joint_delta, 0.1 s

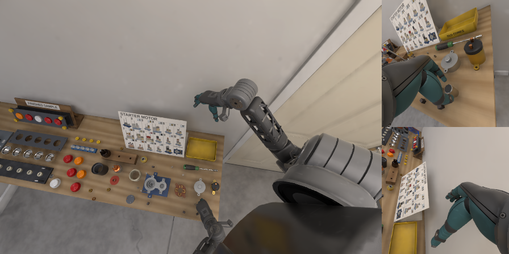R joints -18 23 21 143 30 -91 6, 374 -344 469, 0 0 -100, 100 0 0, 96, tips 15 -12 123, 21 106 124, 4 106 125, -13 107 122. L joints 1 13 -95 76 -42 -60 96, 109 -58 55, 0 0 -100, -94 34 0, 23, tips 15 -20 125, 15 -73 125, 7 -43 74, -10 -40 66. Torso joints 745. Base. Camera 200 -46 1027, 28 -32 -90, -75 -66 0

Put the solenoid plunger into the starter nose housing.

L498486501461490518519501i500499500m500500500r500500500 B500500500
